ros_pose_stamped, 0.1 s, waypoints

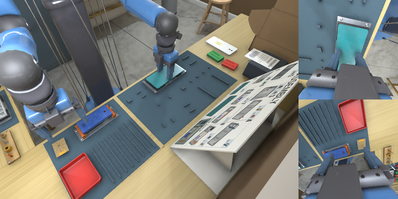R 448 -206 136, 0 0 -100, 0 -100 0, 94. L 355 218 37, 0 0 -100, -99 -13 0, 49. Base. Camera 795 -123 581, -52 30 -80, 55 84 -4
right_pose: {position: {x: 0.4479, y: -0.2061, z: 0.1359}, orientation: {x: 1.000, y: 0.000, z: 0.000, w: 0.000}}
right_gripper: {position: 0.0940}
left_pose: {position: {x: 0.3551, y: 0.2180, z: 0.0370}, orientation: {x: 0.752, y: -0.659, z: -0.001, w: 0.001}}
left_gripper: {position: 0.0492}
base: {forward: 0.0000, left: 0.0000, turn_left: 0.000}

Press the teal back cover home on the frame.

right_pose: {position: {x: 0.4481, y: -0.2061, z: 0.1363}, orientation: {x: 1.000, y: 0.000, z: 0.000, w: 0.000}}
left_pose: {position: {x: 0.3544, y: 0.2185, z: 0.0239}, orientation: {x: 0.752, y: -0.659, z: 0.001, w: 0.000}}
base: {forward: 0.0003, left: -0.0003, turn_left: 0.001}
